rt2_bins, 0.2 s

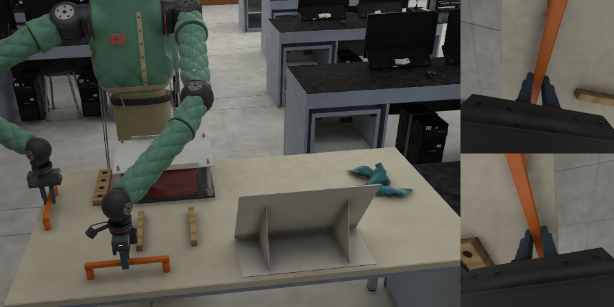R 598 -319 46, -1 0 -100, 7 -100 0, 17. L 997 -18 47, -1 0 -100, -100 1 0, 17. Base. Camera 2229 178 1029, -88 9 -46, 12 99 -2

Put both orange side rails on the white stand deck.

0 128 128 140 128 128 128 255 128 128 140 128 128 128 255 128 128 128
